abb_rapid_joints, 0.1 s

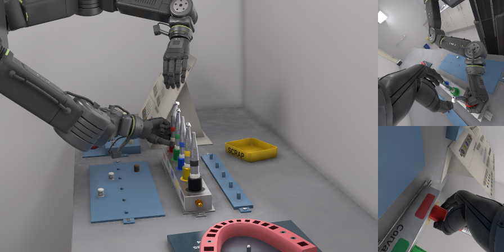R joints 49 -7 -92 71 -24 -65 16, 545 162 54, 84 -37 -39, 40 92 -1, 17, tips 10 24 104, 14 55 104, 4 52 104, -9 37 47, -18 36 42. L joints 103 38 -112 74 142 -76 -89, 540 165 224, 0 0 -100, 39 92 0, 47, tips 13 -10 105, 18 -69 105, 3 -69 105, -10 -69 103, -23 -71 92. Torso joints 809. Base. Camera 329 -1433 514, 15 96 -25, 99 -16 -3
T_ROB_R: MoveAbsJ [48.9,-6.9,-92.1,70.9,-24.3,-64.5,16.3], vmax, fine, tool0;
T_ROB_R: g_MoveTo 16.9;
T_ROB_R: Set_thumb [9.6,24.4,103.8];
T_ROB_R: Set_index [14.2,55.4,104.5];
T_ROB_R: Set_middle [4.4,52.4,104.4];
T_ROB_R: Set_ring [-8.7,36.7,46.6];
T_ROB_R: Set_little [-18.5,35.6,42.4];
T_ROB_L: MoveAbsJ [102.9,37.9,-112.2,73.5,141.6,-75.7,-89.0], vmax, fine, tool0;
T_ROB_L: g_MoveTo 47.1;
T_ROB_L: Set_thumb [12.6,-9.6,104.6];
T_ROB_L: Set_index [17.8,-69.4,105.3];
T_ROB_L: Set_middle [3.4,-69.0,104.8];
T_ROB_L: Set_ring [-10.5,-69.3,102.6];
T_ROB_L: Set_little [-23.3,-71.4,91.6];
Set_torso [808.7];
Set_base [0.0,0.0,0.0];

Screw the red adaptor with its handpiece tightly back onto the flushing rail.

T_ROB_R: MoveAbsJ [48.7,-6.7,-91.6,72.1,-23.3,-65.3,16.1], vmax, fine, tool0;
T_ROB_R: g_MoveTo 2.1;
T_ROB_R: Set_thumb [13.1,44.9,95.8];
T_ROB_R: Set_index [16.5,45.4,101.5];
T_ROB_R: Set_middle [4.9,45.9,101.4];
T_ROB_R: Set_ring [-9.0,35.6,47.1];
T_ROB_R: Set_little [-18.1,35.5,43.0];
T_ROB_L: MoveAbsJ [103.0,38.0,-112.2,73.9,141.5,-75.5,-88.8], vmax, fine, tool0;
T_ROB_L: Set_thumb [12.6,-9.2,104.7];
T_ROB_L: Set_index [17.5,-69.0,105.5];
T_ROB_L: Set_middle [3.5,-69.1,104.8];
T_ROB_L: Set_ring [-10.4,-69.5,102.6];
T_ROB_L: Set_little [-23.0,-70.6,92.3];
Set_base [0.0,0.1,0.0];
